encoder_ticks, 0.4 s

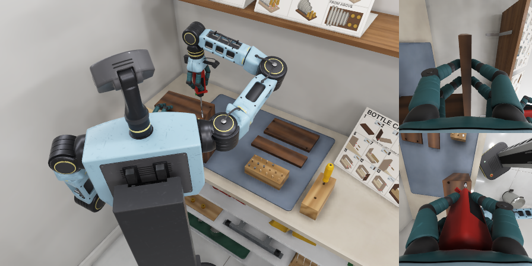R joints 103 51 -83 106 103 -105 -88, 442 -203 463, -1 -1 -100, -82 57 0, 16, tips 18 -16 129, 19 16 130, -19 18 130, -19 -18 130. L joints 4 6 -35 94 -133 1 -42, 542 -55 278, 81 -59 4, -5 0 100, 8, tips 19 12 130, 19 -12 130, -19 -11 129, -19 14 130. Torso joints 924. Base. Camera -658 -131 1291, 71 -3 -71, -12 -99 -8
3225,2627,1109,3251,3223,850,1043,16,18,-16,129,19,16,130,-19,18,130,-19,-18,130,2089,2118,1650,3117,537,2064,1574,8,19,12,130,19,-12,130,-19,-11,129,-19,14,130,924,0,0,2048

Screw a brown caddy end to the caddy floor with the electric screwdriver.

3228,2627,1112,3247,3226,846,1045,1,18,11,114,23,-25,101,-16,-28,91,-16,28,91,2090,2120,1648,3117,534,2061,1570,0,19,-17,113,19,32,90,-19,30,97,-19,-32,87,924,0,0,2048
